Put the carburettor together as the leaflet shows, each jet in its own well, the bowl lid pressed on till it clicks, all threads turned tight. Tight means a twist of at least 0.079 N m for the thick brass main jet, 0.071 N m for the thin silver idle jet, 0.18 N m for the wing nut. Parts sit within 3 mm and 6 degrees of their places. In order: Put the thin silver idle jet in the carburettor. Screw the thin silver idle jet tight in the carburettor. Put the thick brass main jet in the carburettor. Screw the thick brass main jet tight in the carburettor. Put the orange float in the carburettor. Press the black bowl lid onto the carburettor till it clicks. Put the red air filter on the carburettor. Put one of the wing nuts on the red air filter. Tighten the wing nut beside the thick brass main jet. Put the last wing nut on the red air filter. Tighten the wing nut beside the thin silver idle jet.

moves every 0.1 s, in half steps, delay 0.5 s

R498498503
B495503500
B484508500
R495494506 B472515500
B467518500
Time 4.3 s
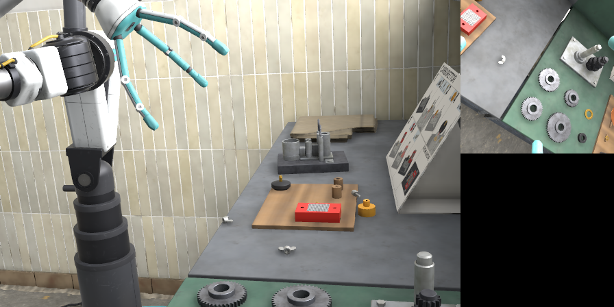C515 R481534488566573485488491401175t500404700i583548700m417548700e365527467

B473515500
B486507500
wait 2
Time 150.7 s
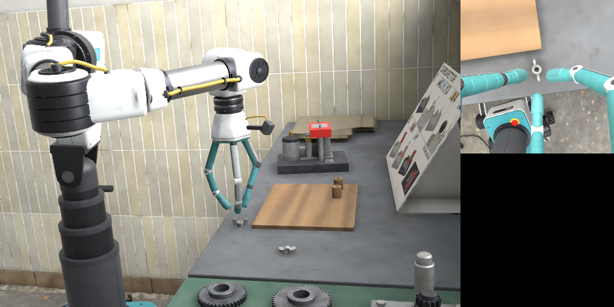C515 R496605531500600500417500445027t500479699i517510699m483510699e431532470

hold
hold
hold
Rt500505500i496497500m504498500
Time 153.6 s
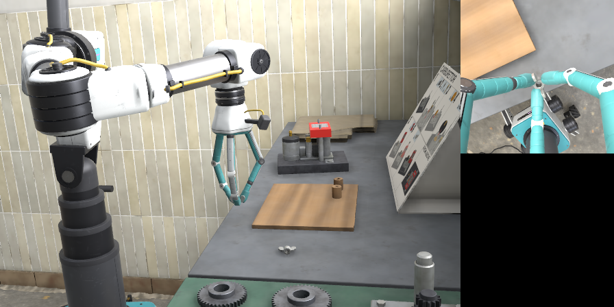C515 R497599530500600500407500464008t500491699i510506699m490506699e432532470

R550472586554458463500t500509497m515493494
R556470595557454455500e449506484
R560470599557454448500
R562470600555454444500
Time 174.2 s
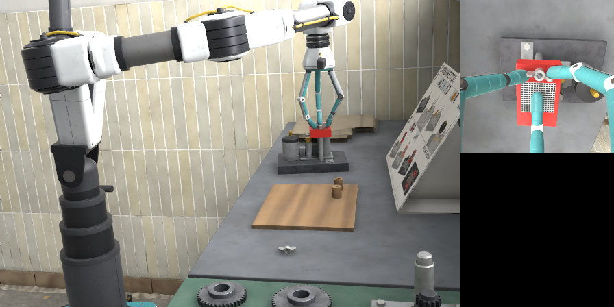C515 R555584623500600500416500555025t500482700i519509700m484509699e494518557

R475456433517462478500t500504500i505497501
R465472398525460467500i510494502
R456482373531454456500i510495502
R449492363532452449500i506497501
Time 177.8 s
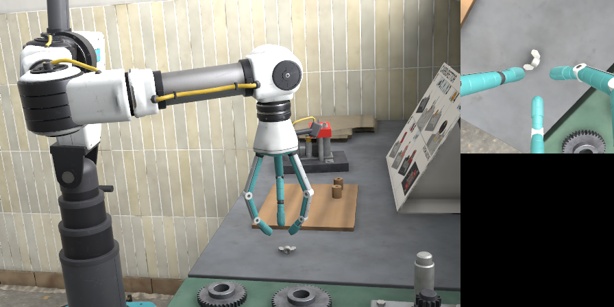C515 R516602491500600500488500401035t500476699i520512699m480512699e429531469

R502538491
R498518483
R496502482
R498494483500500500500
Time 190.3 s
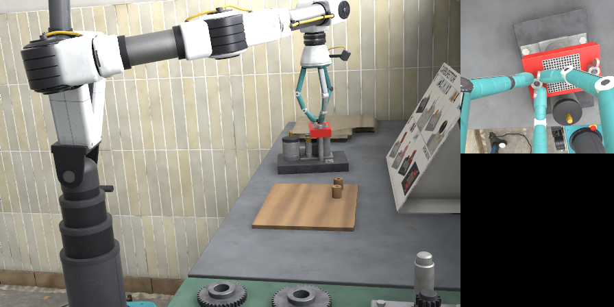C515 R555584637501600500416501446009t500489699i511502699m494508699e494518572

R502500504500636500500t501510497m509486495
R502500504500630500500t501510497
R502500504500596500500t501510496i484495494m508486495
hold
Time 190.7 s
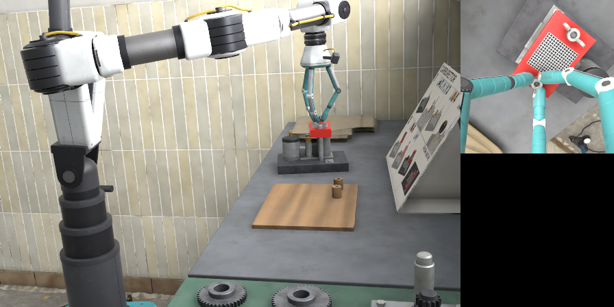C515 R555584637500600499402500518009t500489699i510504699m492507699e493517573

hold
hold
Rt501511497i483496494m507486495
hold
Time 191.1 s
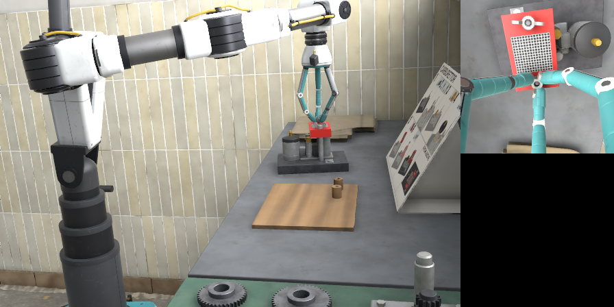C515 R555584637500600499436500577009t500489699i510504699m493507699e493518574

R499498502
hold
Rt501512496i488491495m506486496
hold
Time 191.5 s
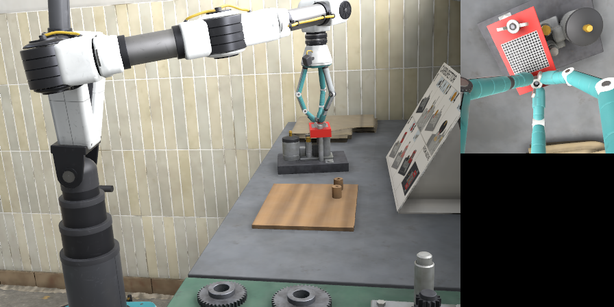C515 R555584637499600499444500583009t500488699i510505699m493506699e493518574

R499498502500500500500
Rt501512496i490491495
hold
hold
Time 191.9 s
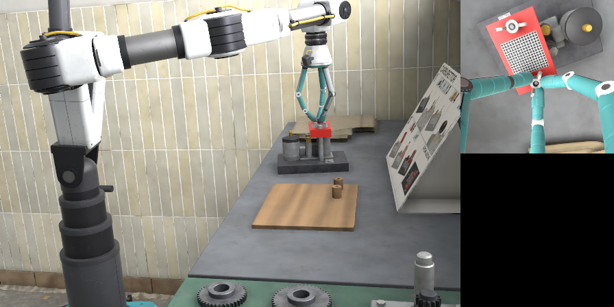C515 R555584638499600499444500583008t500488699i506507699m492505699e493517574

Rt501509497i493493497m505491497
Rt500503499i498498499m501497499
Rt500499500i500501500m499500500
Rt500499500i501501500m499501500
Rt500498500i501501500m498500500
Rt500498500i502501500m497500500
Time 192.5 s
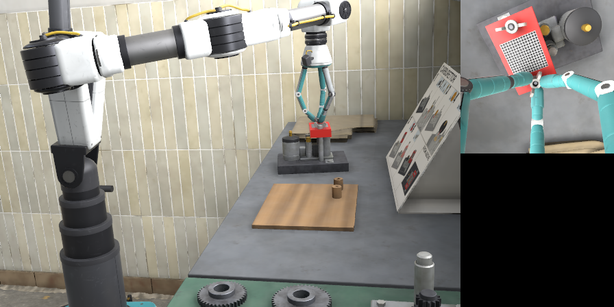C515 R555584638499600499445500583009t500487700i507507699m492506699e493517574

Rt500494500i507503500m492503500
Rt500490500i512505500m485506500
Ri511504500m485507500
R496498502m493503500
Rm500501500
Ri501500500m503499500
R495498504
R493494510
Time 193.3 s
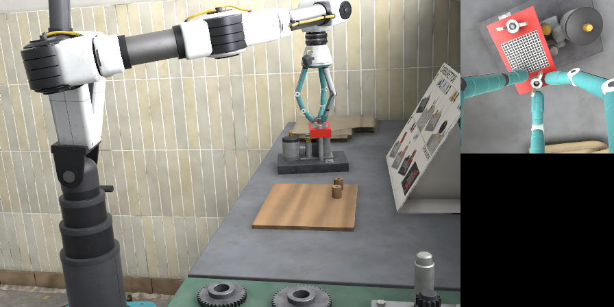C515 R555584638499600499445500583032t500477700i517512699m480511699e493517574

R488492516501500498500
R479492511501496498500
R471494505501492498500
R465496503500490500500
R464498508502490501500
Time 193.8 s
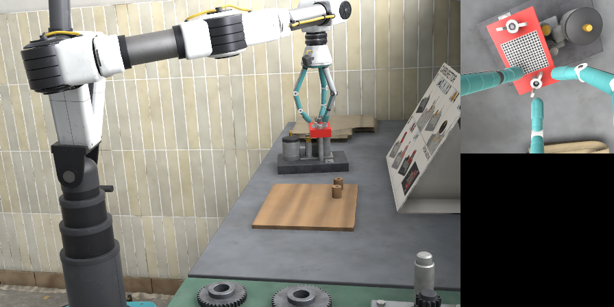C515 R555584638499600499445500583038t500475700i522513699m478513699e493517574

R466498515502490501500
R471498521500490500500
R478498526500488500500t500503499
R488498529499488502500t500504499
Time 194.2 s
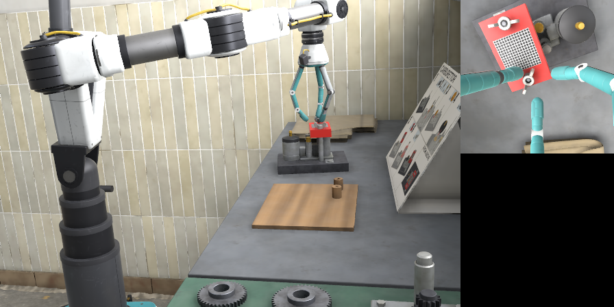C515 R552583639500600500443500582038t500475700i522513699m478513699e494517571

R501498528499488502500t500505499
R509498527500488500500t500506499
R519498522500490500500
R526498515501490498500t500504499
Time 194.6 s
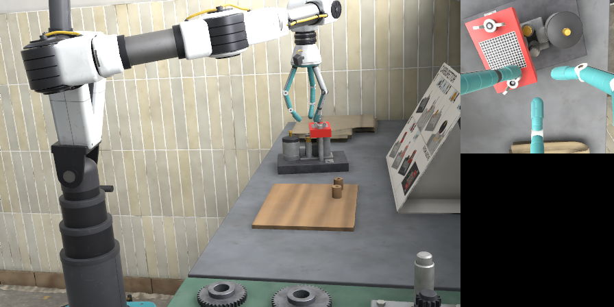C515 R548583640500600501439500579040t500471700i522513699m478513699e494517569

R531500506501488498500
R531500496500488500500
R527500485498488499500t500497501
R520498480498490499500
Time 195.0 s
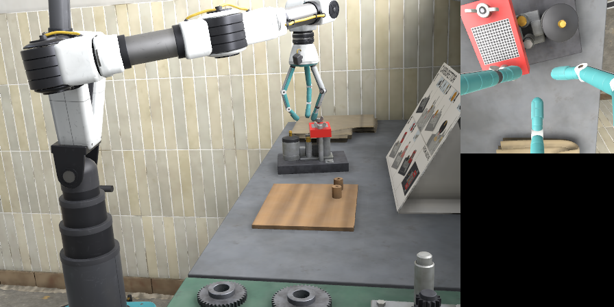C515 R548583645499600500433499574038t500475699i522513699m478513699e493517575

R512498474498490499500t500494501
R503498470500490500500t500493501
R490498470500488500500t500493501
R481498473500488500500t500494501
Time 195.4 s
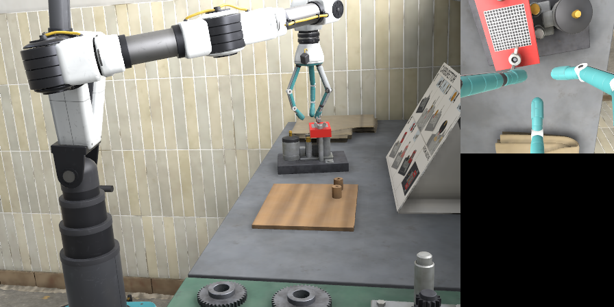C515 R552583645499600500429499570034t500480698i522513699m478513699e492517580

R471498478500490500500t500496501
R466498482500490500500t500497501
R462498491500490500500t500499501
R463498499500490500500
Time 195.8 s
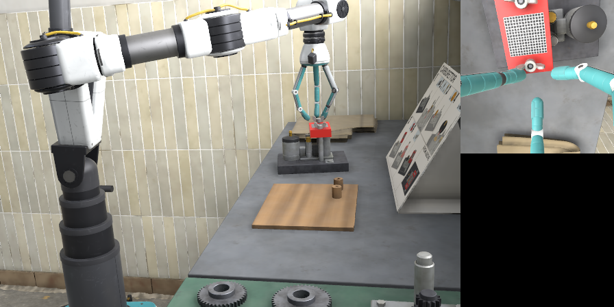C515 R554583642499600500425499566037t500476699i522513699m478513699e493517576

R466498512500490500500t500503500
R471498518500488500500t500505499
R481498525500488500500t500506499
R489498527500488500500t500507498
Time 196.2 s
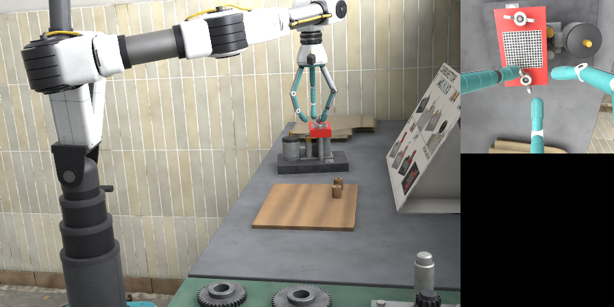C515 R551583638500600500421500561041t500470700i522513699m478513699e494517568

R500498530500490500500t500507498
R509498527500490500500t500507498
R520498523500490500500t500505499
R527500518500488500500t500504500
